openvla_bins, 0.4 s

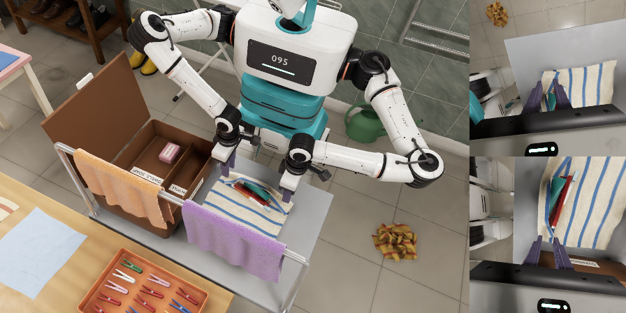R -22 42 1210, -2 57 82, -45 73 -51, 29. L 172 122 1157, -1 56 83, -44 74 -51, 29. Base. Camera 1066, 4 -61 -79

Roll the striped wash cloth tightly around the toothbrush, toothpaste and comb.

128 135 137 128 113 109 58 126 138 135 127 141 146 57 128 128 128
